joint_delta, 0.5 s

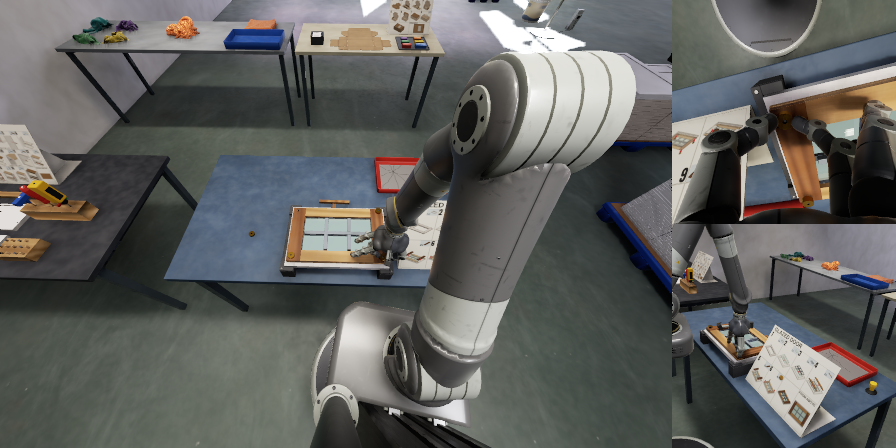R joints -13 21 -2 141 -3 21 -79, 389 64 920, 0 0 -100, 12 99 0, 18, tips 0 -20 175, 30 109 170, 0 21 177, -30 109 169. Torso joints 824. Base. Head 11 57. Camera 8 170 1680, 53 10 -84, 19 -98 0

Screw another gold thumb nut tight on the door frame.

R355509346498672515956485t500508497i500495502m500486494r500491505 E500500
